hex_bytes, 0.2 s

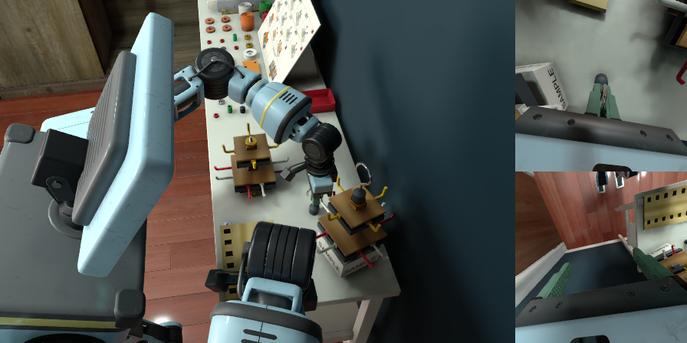R 13 655 266, 0 100 0, -13 0 99, 110. L 121 929 721, -1 100 0, -13 0 99, 5. Base. Camera 1837, -3 75 66, 100 3 0

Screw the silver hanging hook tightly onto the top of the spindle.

800800800800800800000800800800800800800FFC800800800
